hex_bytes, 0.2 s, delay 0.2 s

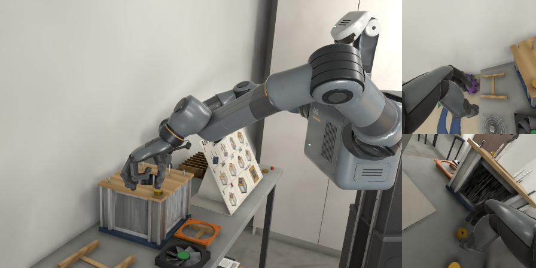R -109 650 1378, 0 100 0, -17 0 -98, 43, tips 17 17 124, 26 77 125, 6 77 124, -13 40 67. L -118 413 896, 0 100 0, 100 0 9, 44, tips 17 -16 124, 26 -77 125, 6 -77 124, -13 -40 67. Base. Camera 697, 2 29 96, 100 -6 0

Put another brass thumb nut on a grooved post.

7FE80186A8008008008B6800800800800800800800800800800800800800800800800800800897800800800800800800800800800800800800800800800
